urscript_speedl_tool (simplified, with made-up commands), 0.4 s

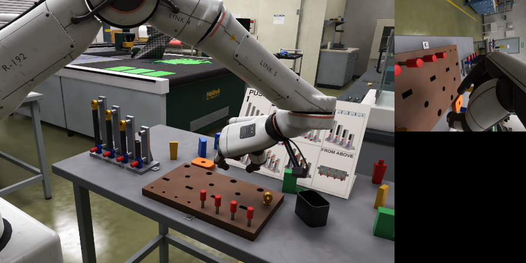R 120 365 753, 9 76 64, -99 -1 15, 25, tips 21 34 176, 21 99 178, 9 61 105, -14 57 93, -30 56 85. Base. Camera 462, 1 33 94, 100 -2 0

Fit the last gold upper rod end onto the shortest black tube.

speedl(in_tool([0.053, -0.176, -0.006, -0.12, -0.01, -0.15]), a=5)
rq_move(209)
set_thumb([0.000, 0.000, 0.000])
set_index([0.000, 0.000, 0.000])
set_middle([0.000, 0.000, 0.000])
set_ring([0.000, 0.000, 0.000])
set_little([0.000, 0.000, 0.000])
set_base([0.000, 0.000, 0.000])
